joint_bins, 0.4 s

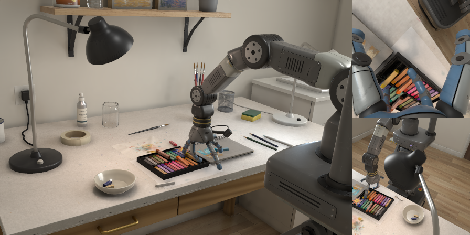R joints -6 74 61 0 46 -89, 503 48 33, -2 0 -100, -7 100 0, 81, tips 0 -97 106, 96 0 108, 0 -2 116, -84 0 117. Torso joints 278. Camera -402 767 560, 79 -53 -31, -55 -84 5

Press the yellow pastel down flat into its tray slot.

135 129 124 130 116 112 164 128 128 128 128 128 128 128 128 128 128 128 128 128
